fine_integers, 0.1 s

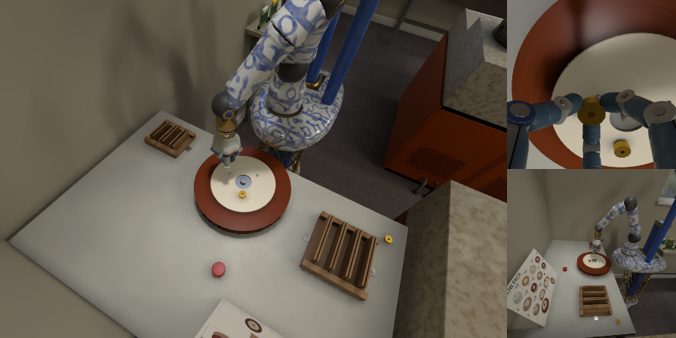R 398 -61 128, -1 1 -100, -4 100 1, 20, tips 0 -18 145, 16 9 145, -15 9 145. Base. Camera 819 199 810, -53 -20 -82, -46 88 8
39756,-6110,12771,638,-31321,-96,1953,0,-1800,14500,1577,873,14501,-1496,862,14490,0,0,0

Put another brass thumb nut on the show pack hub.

40245,-4727,12894,6040,-30819,-86,505,0,439,13232,-1151,-786,12598,1181,-661,12593,2,0,-1
